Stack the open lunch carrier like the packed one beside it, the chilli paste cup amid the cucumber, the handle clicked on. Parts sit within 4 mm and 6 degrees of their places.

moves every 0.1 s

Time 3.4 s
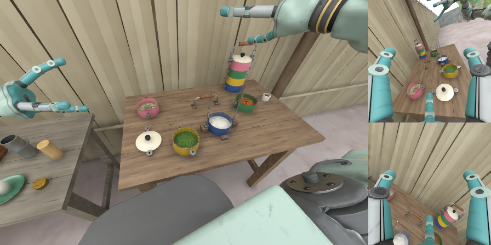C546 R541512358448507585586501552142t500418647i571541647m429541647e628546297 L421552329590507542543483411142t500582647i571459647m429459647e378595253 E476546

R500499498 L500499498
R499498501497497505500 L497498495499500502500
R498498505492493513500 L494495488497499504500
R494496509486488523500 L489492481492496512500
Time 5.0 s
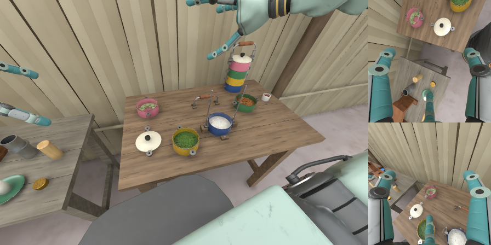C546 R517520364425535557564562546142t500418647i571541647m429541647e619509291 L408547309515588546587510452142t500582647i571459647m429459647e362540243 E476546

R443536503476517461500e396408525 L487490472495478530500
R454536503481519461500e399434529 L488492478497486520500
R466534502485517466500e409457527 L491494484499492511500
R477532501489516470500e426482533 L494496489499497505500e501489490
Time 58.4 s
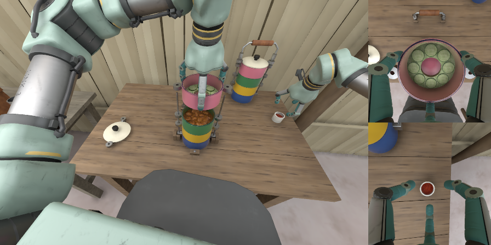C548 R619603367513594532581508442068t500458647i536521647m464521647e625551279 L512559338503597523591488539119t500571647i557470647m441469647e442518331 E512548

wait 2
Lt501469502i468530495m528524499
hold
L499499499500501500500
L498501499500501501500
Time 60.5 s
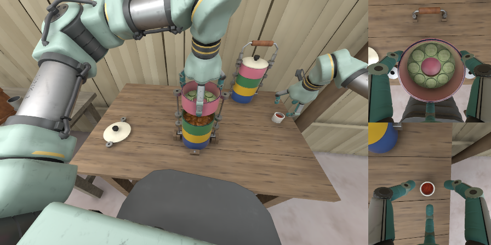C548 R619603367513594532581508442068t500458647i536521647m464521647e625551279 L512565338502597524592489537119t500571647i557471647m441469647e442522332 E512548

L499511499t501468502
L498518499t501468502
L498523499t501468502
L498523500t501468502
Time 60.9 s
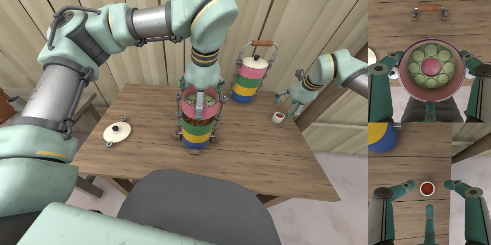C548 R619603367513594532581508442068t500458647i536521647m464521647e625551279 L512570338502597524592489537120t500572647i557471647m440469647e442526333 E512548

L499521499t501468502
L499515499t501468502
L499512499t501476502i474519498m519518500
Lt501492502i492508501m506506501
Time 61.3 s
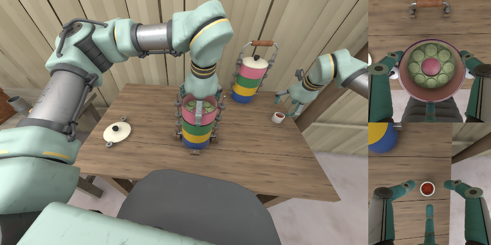C548 R619603367513594532581508442068t500458647i536521647m464521647e625551279 L512577338502597524592489537120t500572647i557471647m440469647e442530335 E512548

Lt500501500i501500500m499500500
Lt500502500i503500500m499499500
Lt500503500i503499500m498499500
L499499499t500503500i504499500m497498500
Lt500506500i509494500m493494500
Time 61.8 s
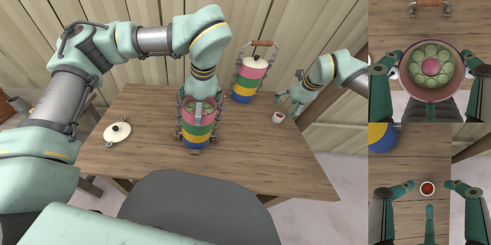C548 R619603367513594532581508442068t500458647i536521647m464521647e625551279 L512578338502597524592489537128t500576647i560468648m437467647e442531335 E512548

Lt500503500i507494500m495495500
Li505494499m497496500
Lt500499500m500498500
hold
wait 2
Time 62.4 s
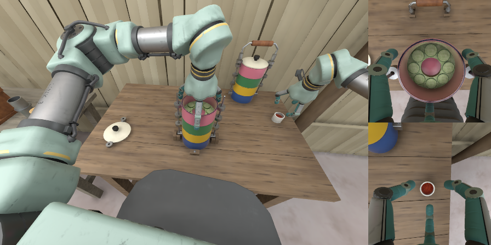C548 R619603367513594532581508442068t500458647i536521647m464521647e625551279 L512578338502597524592489537141t500579646i568461647m432461647e442531335 E512548

R499505499495500502500 L499490499
R499512500490500504500 L499481499
R499519501484500507500 L499469499
R499522501481500509500 L498462499
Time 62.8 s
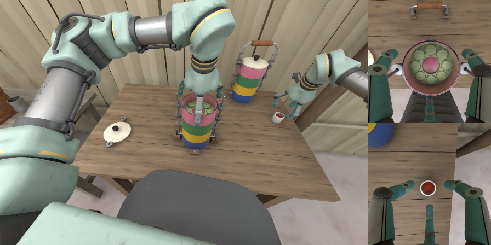C548 R619608367508598520581506441068t500458647i536521647m464521647e621551283 L512572338502597524592489537141t500579646i568461647m432461647e442528334 E512548

R499523501482500509500 L496458499t500491500i493503500m506503500
R499524500488500506500 L493457500t500487500i490506500m510505500
R498523498t500508500i493496500m506496500 L484460500t500488500i490506500m510505500
R499520497t500512500i489494500m510494500 L472466501501500499500t500493500i490505500m509505500e475484491
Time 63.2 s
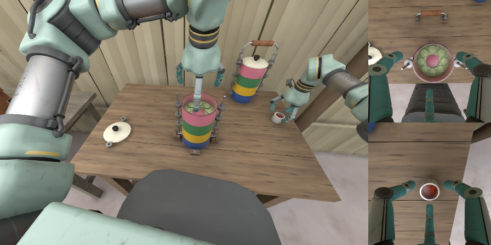C548 R619616367501600507581503441062t500462647i534520647m466520647e612553292 L509559338502597524592489537118t500566647i558467647m442466647e441518330 E512548

R499513498t500512500i489494500m510494500 L457475502502500499500t500495500i490505500m509505500e459493491
Rt500513500i489494500m510494500 L441486504503501498500t500496500i490506500m509506500
R498501499t500506500i495497500m509495500 L430497506504501497500t500495500i490506500m509505500
R498499499t500501500i498499500m500500499 L425509507505502497500t500493500i490506500m509506500
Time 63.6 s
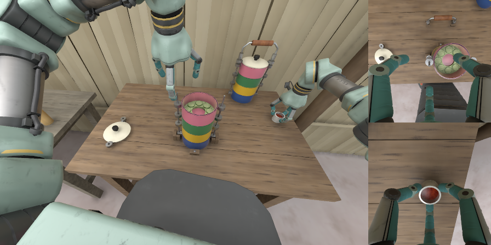C548 R619618367501600507580503441042t500472648i525515648m474515648e612555293 L491554341505596527592485536097t500561647i546473647m452472647e424516327 E512548

Rt500506497i492495496m508495496 L426520506505502498500t500492500i490506500m510506500
Rt500513495i484490493m515490493 L430529506505502500500t500491500i490506500m510506500
Rt500518492i478487489m521487490 L433535505505501501500t500492500i490506500m510506500
Rt500517493i480488490 L435539505505501502500t500492500i489506500m511506500
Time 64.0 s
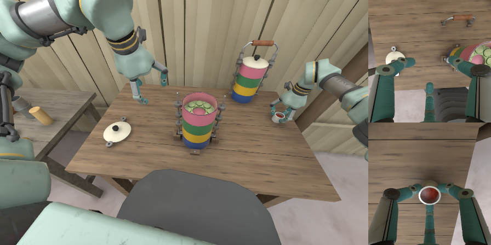C548 R619619367501600507580503441040t500473647i523514646m475515646e612556292 L471562343507594532593482533076t500551647i536479647m462478647e399526319 E512548

L437542504504501504500t500490500i489506500m511506500
L438545504503501506500t500488500i495503500m510505500
L440546505502500508500t500488500i495503500m505503500
L442548505502500509500t500488500m504502500
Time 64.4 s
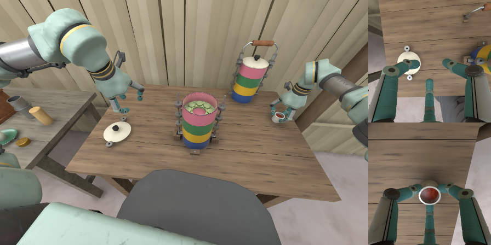C548 R619619367501600507580503441039t500473646i523514646m475515646e612556293 L447579345501593536594487531050t500537647i527484647m473484647e382537308 E512548

L444548505502499509500t500498500i495503499m505503499
L446547504501500509500t500494498i490506496m511506496
L452542503501499507500t500498499i499501499m502501499
L461534502t500491498i493504497m506504497
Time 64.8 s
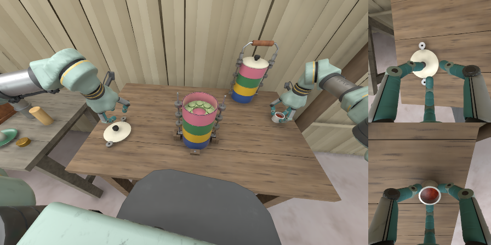C548 R619619367501600507580503441039t500473646i523514646m475515646e612556293 L430594347492592537595495532037t500531646i521488645m480488645e371545297 E512548

L470527502t500500501i505497502m494497502
L475523502500500501500t500499501
L480518501500500501500
L487511500i503498501
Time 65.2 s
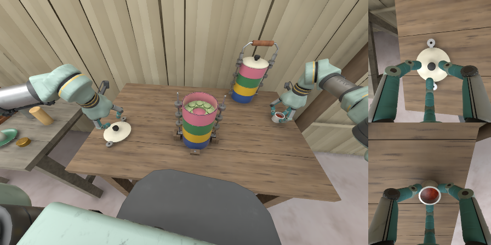C548 R619619367501600507580503441039t500473646i523514646m475515646e612556293 L421602348491592537595496532042t500529646i524486646m475486647e367550290 E512548

hold
hold
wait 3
Ri480489490m520486490 L502498499
R500498498 L503498499
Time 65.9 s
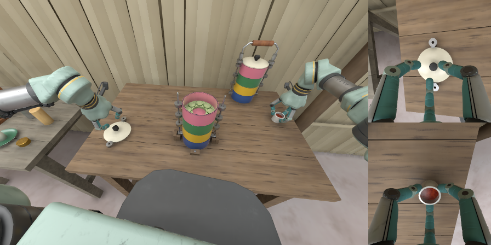C548 R619619368501600507580503441039t500473646i523514646m475515646e612556293 L420603348491592537595496532043t500529646i525485647m475485647e366550289 E512548

hold
hold
hold
R500491498
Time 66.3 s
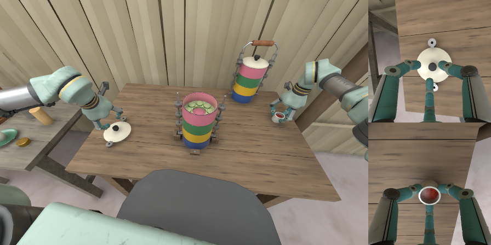C548 R619619367501600507580503441039t500473646i523514646m475514646e612556293 L421603348491592537595496532043t500529646i525485647m475485647e366550289 E512548

R499483497
R496469496
R490459495
R480449493
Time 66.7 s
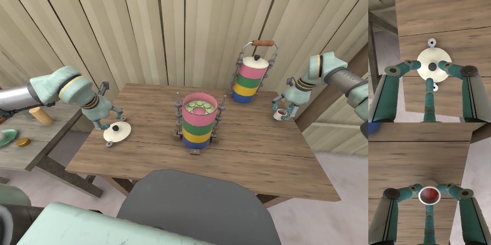C548 R618613367501600507580503441039t500473646i523514646m475514646e613551292 L421603348491592537595496532043t500529646i525485647m475485647e366550289 E512548

R469443490
R458441487
R451441485
R447444484
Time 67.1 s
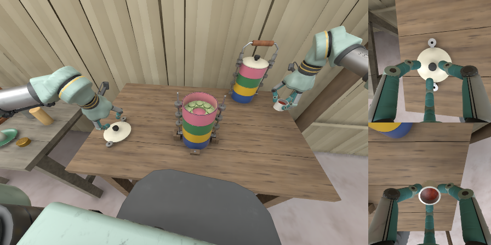C548 R606593364501600507581503441039t500473646i523514646m475514646e615540289 L421603348491592537595496532043t500529646i525485647m475485647e366550289 E512548

R444446483e490473503
R442449483
R441450482
R440452482
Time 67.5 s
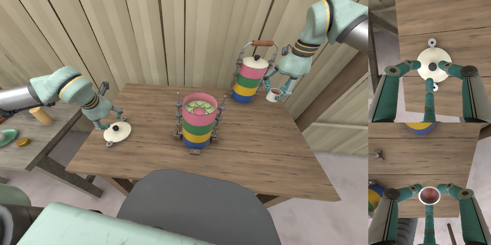C548 R587576359502600507581503441039t500473646i523514646m475514646e612531290 L421603348491592537595496532043t500529646i525485647m475485647e366550289 E512548

R439454481
R437457481
R436459481
R434462480
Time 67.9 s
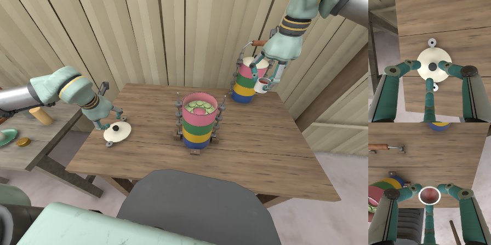C548 R569563354502600507580503441039t500473646i523514646m475514646e604521293 L421603348491592537595496532043t500529646i525485647m475485647e367550289 E512548

R432466480
R431473479
R429480479e458490517
R429490478
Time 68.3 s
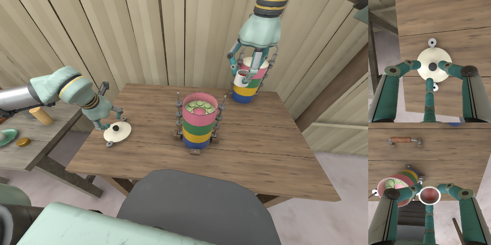C548 R543552347502600507581503441039t500473646i523514646m475514646e592514297 L421603348491592537595496532043t500529646i525485647m475485647e367550290 E512548

R430500479
R437511481
R446519483i481488491m521488491
R460527487
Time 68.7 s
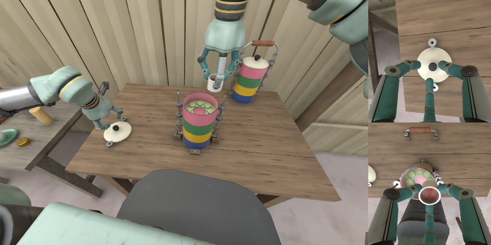C548 R521554341502600507580503441039t500473646i523514646m475514646e579515303 L421603348491592537595496532043t500529646i525485647m475485647e367550290 E512548

R472532491
R485535494
R493535497
R498530497
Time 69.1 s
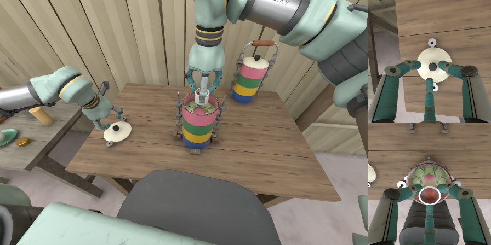C548 R514564339502600507580503441039t500473646i523514646m475515646e576523307 L422603348491592537595496532043t500529646i525485647m475485647e367550290 E512548

R500522498e502522506
R501512498
hold
hold
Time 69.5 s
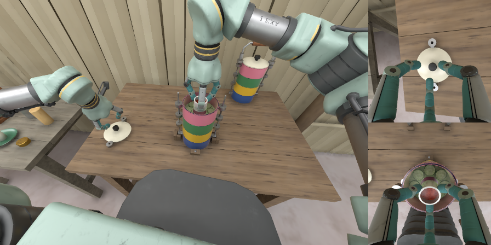C548 R514571339501600507580503441039t500473646i523514646m475515646e576529308 L421603348491592537595496532043t500529646i525485647m475485647e367550290 E512548

R501499499
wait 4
R502499499
hold
hold
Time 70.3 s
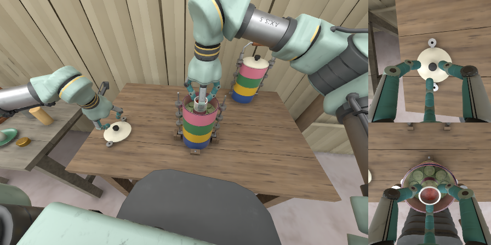C548 R514571339501600507580503441039t500473646i523514646m475515646e576529308 L421603348491592537595496532043t500529646i525485647m475485647e367550290 E512548

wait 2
R500499499
R500501499499500501500
R500503500t499516493m521487490
R500505500498500501500
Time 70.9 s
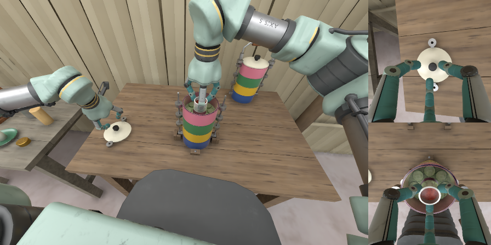C548 R514572339501600506580503441039t500473646i523514646m475515646e576530309 L421603348491592537595496532043t500529646i525485647m475485647e367550290 E512548

R501505500
R501506499
R501506498
R501506498
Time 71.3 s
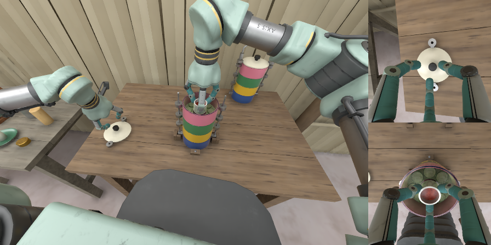C548 R514574339500600505580503441039t500473646i523514646m475515646e577531309 L421603348491592537595496532043t500529646i525485647m475485647e367550290 E512548

R501505498
R500503499
hold
hold
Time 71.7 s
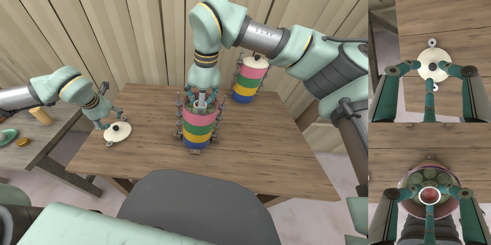C548 R514576339500600505580503441039t500473646i523514646m475515646e577533309 L421603348491592537595496532043t500529646i525485647m475485647e367550290 E512548

R501499498
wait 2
R501499499
R501501499
R501504499t499512496i486491494m516489493
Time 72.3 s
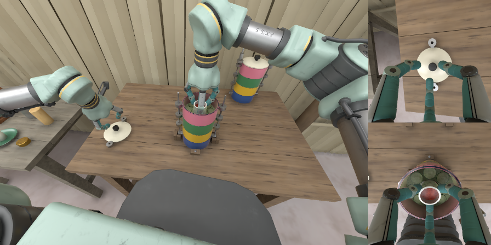C548 R514576339500600505580503441039t500473646i523514646m475515646e577533309 L421603348491592537595496532043t500529646i525485647m475485647e367550290 E512548

R501504499t500504498i495497498m506496498
Rt500499500i501500500m499500500
Rt500498500i502501500m498501500
Rt500497500i503502500m497502500
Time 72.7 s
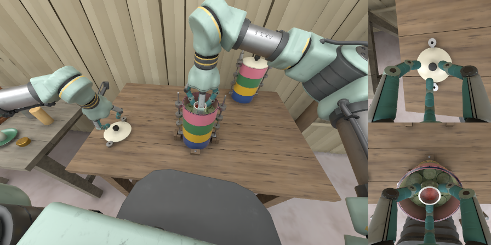C548 R514578339500600505580503441044t500471646i525515646m473516646e577534310 L421603348491592537595496532043t500529646i525485647m475485647e367550290 E512548

Rt500497500i503502500m497502500
hold
Rt500498500i502501500m499500500
hold
Rt500499500
Rm501500500
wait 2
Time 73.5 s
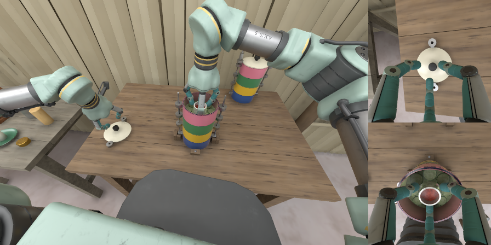C548 R514578339500600505580503441050t500467646i528517646m471517646e577534309 L421603348491592537595496532043t500529646i525485647m475485647e367550290 E512548

R500490498 L500504499495500498500
R501481498 L499510499490501495500
R502467498 L499519500482501492500
R504460498501500500500t500499500i501500500 L499523501479502490500
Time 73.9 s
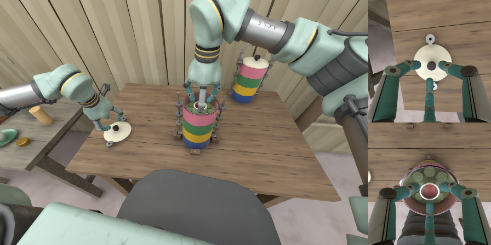C548 R514572339500600505580503441049t500467646i528517646m472517646e576530309 L421607348496597526595495532043t500529646i525485647m475485647e367550290 E512548

R513455497504500500500 L500526501483501492500
R525456495508500501500m499500500 L500526500490501495500t500496500i496502500m504502500
R543460492515500501500e542481479 L501522498t500488500i490506500m511506500
R557465490521500501500e558489473 L501516498i490506500
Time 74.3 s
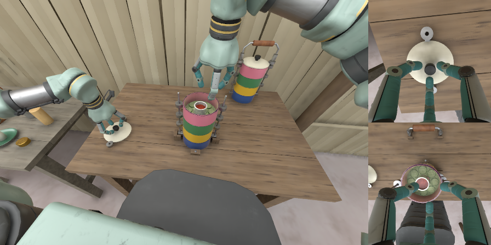C548 R520559338500599512580508441051t500467647i529517646m471517646e583520304 L421615348502599513595494531036t500525647i522487647m478487647e369553292 E512548

R568474488524500500500e567497467 Lt500488500i489506500m511506500
R573482488523500498500e569502461 L501503499t500497499i497502498m504502498
R575492489519501496500 Lt500490494i486508491m514508491
R575500490515501494500 Lt500481488i474515481m525515481
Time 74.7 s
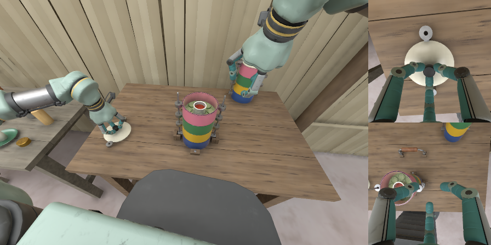C548 R543552336501592538581522445051t500467647i529517646m471517646e605520292 L421618348502599514595493531021t500518646i517490646m484490646e368553293 E512548

R573506490510501493500 Lt500476485i469518477m530518477
R570509490506501493500 Li470517478m528517478
R561510491503502494500 Lm528517479
R550509493
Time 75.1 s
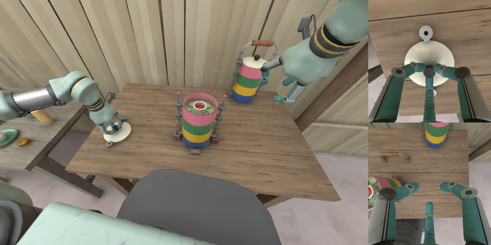C548 R566555333508588547581521446051t500467647i529517646m471517646e622524277 L421618348502599513595493531019t500517645i515491645m485491645e368553293 E512548

R538508494
R529506495500500499500
R518504497
hold
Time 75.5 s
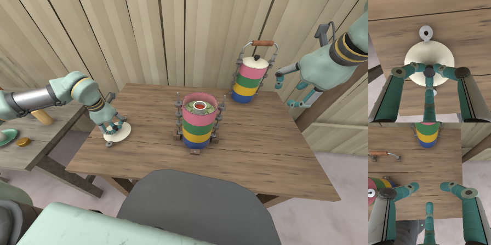C548 R578557332510588547582520446051t500467647i529517646m471517646e628527269 L421618348502599513595494531019t500517645i515491645m485491645e368553293 E512548

hold
hold
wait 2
L500491499
L501482499
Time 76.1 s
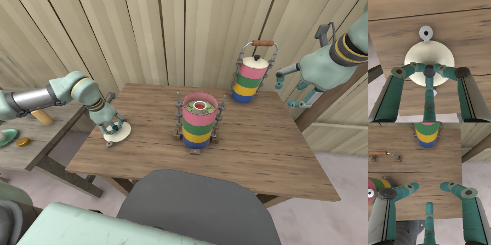C548 R578557332510588547582519445051t500467647i529517646m471517646e628527269 L421618348502599513595494531019t500517645i515491645m485491645e368553293 E512548

L505468499501499500500
L510457498500496500500
R501499498 L521445497500492500500
L530438496499487500500
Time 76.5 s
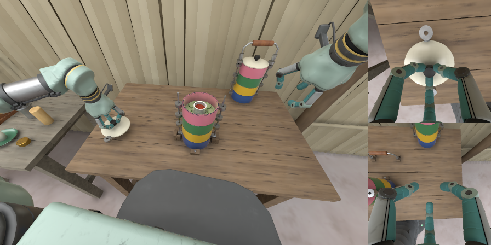C548 R578557332511588547582519445051t500467647i529517646m471517646e628527269 L423608348502599514594493533019t500517645i515491645m485491645e369550294 E512548

L540435496498480500500
L546435495498473499500
L550436495498468499500
L553438494498465500500
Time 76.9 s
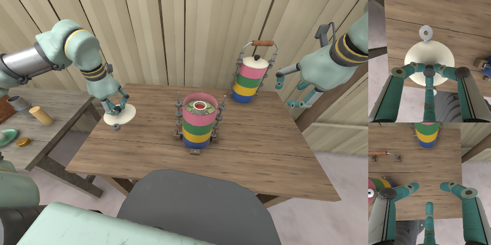C548 R578558332511588547582519445051t500467647i529517646m471517646e628527269 L437585347499599512581493558019t500517645i515491645m485491645e378541305 E512548

L555439494498464500500
L557441494498463500500
L558443494499463500500
L560446493499463501500
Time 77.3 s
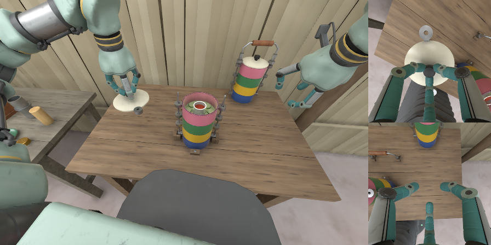C548 R578558332511588547582519445051t500467647i529517646m471517646e628527269 L455565345495600509550495586019t500517645i515491645m485491645e395528318 E512548

L562449493500463501500e566453521
L565452492500463501500e569451514
L568458492501463501500e571453508
L570466492501464502500e574460504
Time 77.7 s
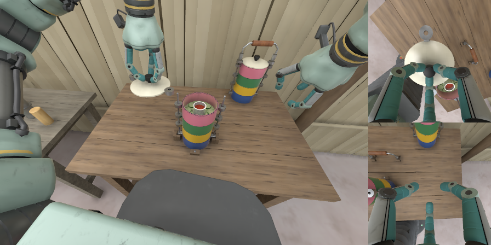C548 R578558332511588547582519445051t500467647i529517646m471517646e628527269 L476550343490599505510496599019t500517645i515491645m485491645e417513323 E512548

L571476493502468502500e575471504
L570486493502473502500
L565497493501480501500
L557505494501486500500
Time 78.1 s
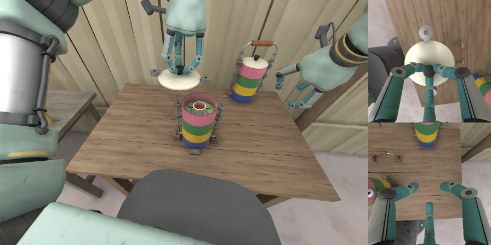C548 R578558332510588547582519445051t500467647i529517646m471517646e628527269 L499544341486599503477494597019t500517645i515491645m485491645e441505324 E512548

L543514495501491500500
L530518496
L517520497
L508518498500499499500
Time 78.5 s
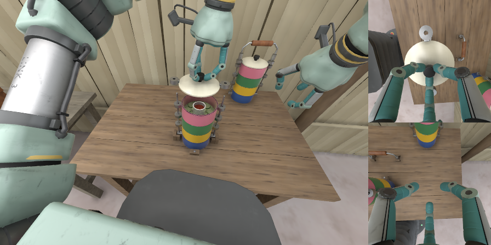C548 R578558332510588547582520445051t500467647i529517646m471517646e628527269 L512549339485599503469493595019t500517645i515491645m485491645e453509326 E512548

L502512499m527518480
hold
hold
hold
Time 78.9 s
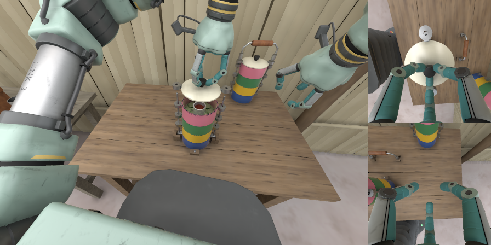C548 R578558332510588547582519445051t500467647i529517646m471517646e628527268 L513553339486599502469493595019t500517645i515491645m485491645e454511328 E512548

hold
hold
L497499499
L496499499
hold
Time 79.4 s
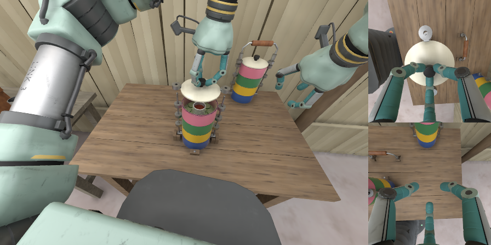C548 R578558332510588547582520445051t500467647i529517646m471517646e628527268 L513553339486599502469493595019t500517645i515491645m485491645e453511328 E512548

hold
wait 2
L499500499i472518479m528517480
L499503498500501498500
L500505498
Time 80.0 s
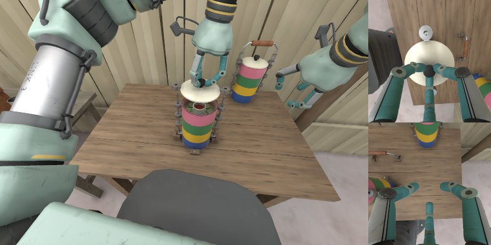C548 R578558332510588547582520445051t500467647i529517646m471517646e628527269 L512554339487599502469494595019t500517645i515491645m485491645e453512328 E512548

L500506498500502497500
L500506498
L499506498
L499506498
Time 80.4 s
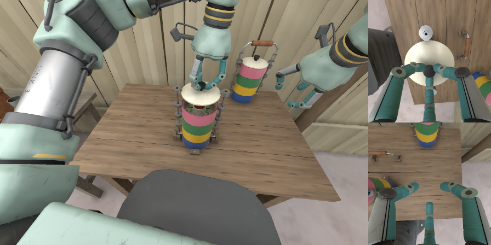C548 R578558332510588547582519445051t500467647i529517646m471517646e628527268 L513556339489599502470494595019t500517645i515491645m485491645e452515329 E512548

L498506499
L499505499
hold
L499501499
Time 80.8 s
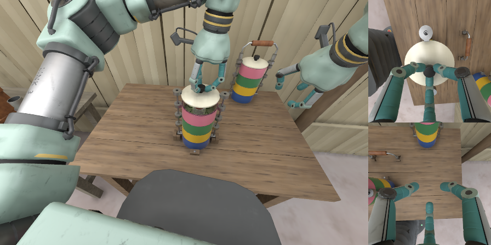C548 R578558332510588547582520445051t500467647i529517646m471517646e628527268 L513558339489599502470494595019t500517645i515491645m485491645e451516330 E512548

hold
hold
hold
L498504499
L498510499
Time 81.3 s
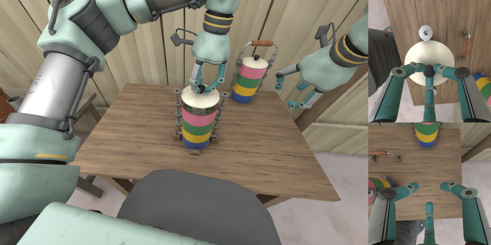C548 R578558332510588547582520445051t500467647i529517646m471517646e628527269 L513559339489599502470494595019t500517645i515491645m485491645e451517330 E512548

L499516499
L499518499
L499515499
L498512499t500482490i477514485m521514486
